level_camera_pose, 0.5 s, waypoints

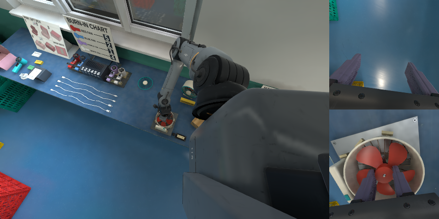R 2 944 292, 0 100 0, 42 0 91, 36. L -192 817 -402, -13 99 3, 50 4 86, 94. Base. Head -86 69. Camera 1015, 0 93 36, 100 0 0
R500736323500600500542500591036 L452704150487599503550504586094 B500500500 E500500

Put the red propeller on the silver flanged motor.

R500738323500600500542500591052
